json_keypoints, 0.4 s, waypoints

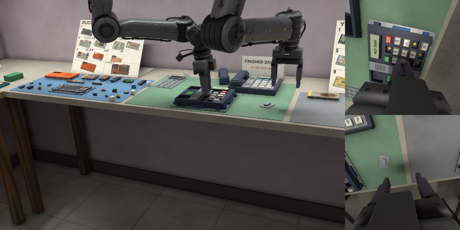R 272 -310 101, 0 0 -100, 0 -100 0, 71. L 268 -17 58, 9 -7 -99, -100 -1 -9, 13. Base. Camera -986 -480 494, 83 41 -38, 42 -91 -6
{"right": {"points": [271.6, -310.4, 220.8, 271.8, -264.4, 101.0, 272.3, -355.4, 100.6]}, "left": {"points": [257.5, -8.3, 177.1, 251.6, -16.8, 56.5, 284.5, -16.7, 59.4]}, "base": [0.0, 0.0, 0.000]}

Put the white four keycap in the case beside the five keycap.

{"right": {"points": [271.6, -310.3, 220.8, 271.9, -264.3, 101.0, 272.3, -355.3, 100.6]}, "left": {"points": [257.4, -7.4, 176.2, 253.6, -16.0, 55.7, 282.5, -15.7, 58.3]}}
